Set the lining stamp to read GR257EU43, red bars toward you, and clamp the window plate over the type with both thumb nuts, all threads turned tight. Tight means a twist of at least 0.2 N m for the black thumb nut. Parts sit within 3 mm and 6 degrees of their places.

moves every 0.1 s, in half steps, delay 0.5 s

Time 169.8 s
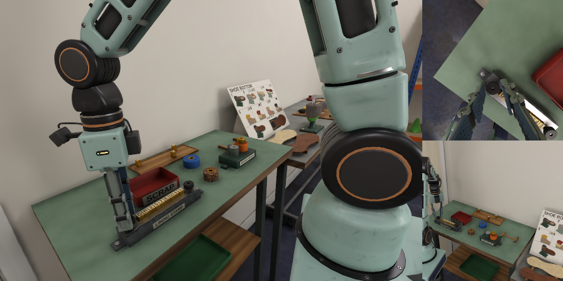C521 R457569334500600500455500589033e528447324

R500500500500464500500
hold
hold
R502500499500522500488
R502500499500548500500
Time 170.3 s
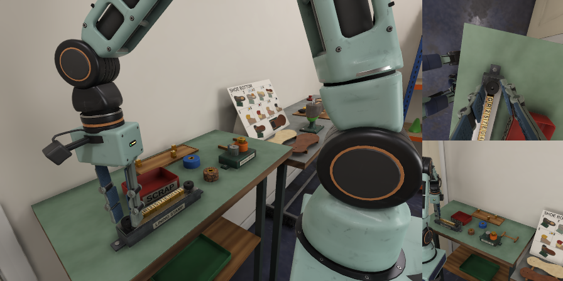C521 R457569334500600500401500514033e528447326

R500500500500572500500
R500500500500594500500
R500500500500604500500
R500500500500602500500
R500500500500602500494
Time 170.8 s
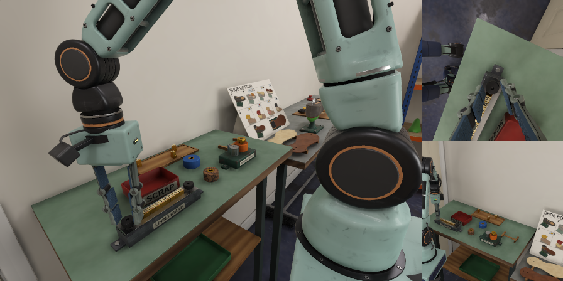C521 R457569334500600500401500515032e528447326

R500500500500606500500
R500500500500604500500
R500500500500602500500
R500500500500604500500
R500500500500600500500
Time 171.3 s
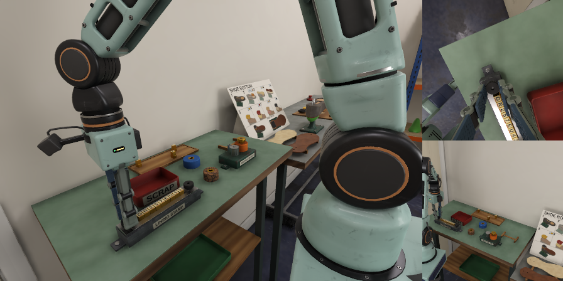C521 R457569334500600500450500587026e528447323

R500500500500582500500
R500500500500562500500
R500500500500552500500
R500500500500546500500
R500500500500544500500
